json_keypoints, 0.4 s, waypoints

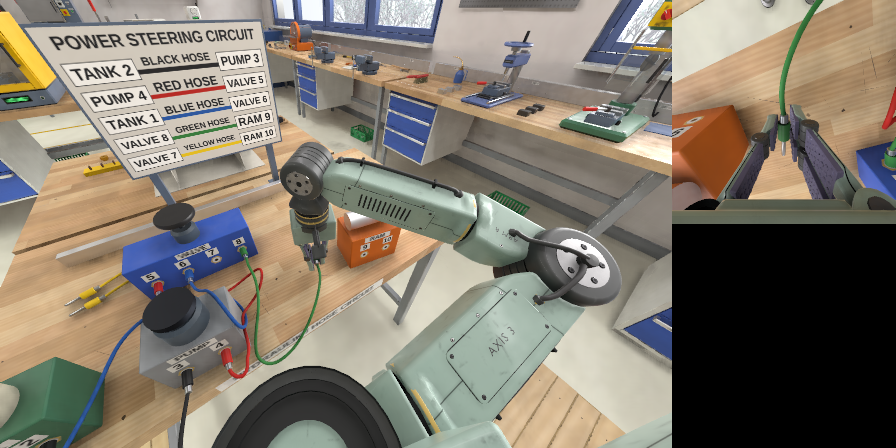R 562 -67 71, 7 0 -100, 7 100 0, 14. Base. Head -16 44. Camera 235 -23 500, 69 -20 -69, -28 -96 0
{"arm": {"points": [553.7, -67.1, 190.5, 561.1, -84.6, 70.8, 563.4, -50.3, 70.8]}, "base": [0.0, 0.0, 0.000], "head": [-0.281, 0.768]}

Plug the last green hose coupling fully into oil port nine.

{"arm": {"points": [463.9, -146.3, 190.4, 469.8, -156.4, 70.6, 468.7, -136.4, 70.5]}}
